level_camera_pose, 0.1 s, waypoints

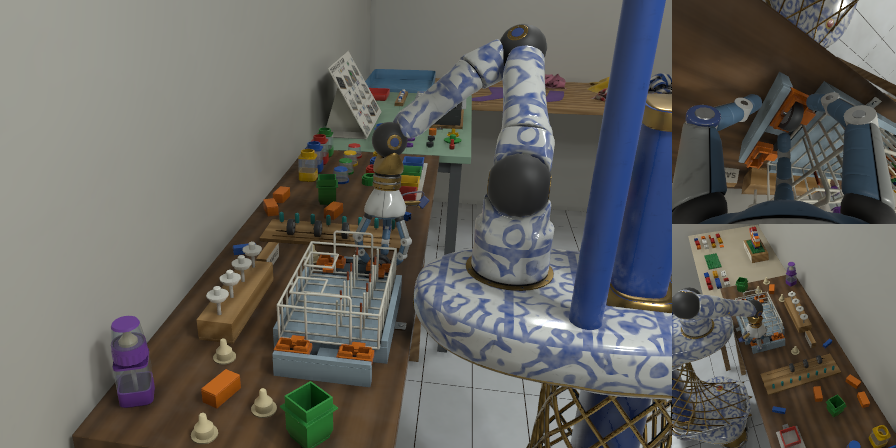R 97 621 1221, -5 99 -15, -20 -16 -97, 59, tips 0 -37 146, 33 19 147, -32 19 147. Base. Camera 686, 0 41 91, 100 1 0
R524655555495599485480484403059t500500500i500500500m500500500 B500500500

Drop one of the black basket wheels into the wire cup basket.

R524655555495599485480484403060t500499500i500501500 B501500500
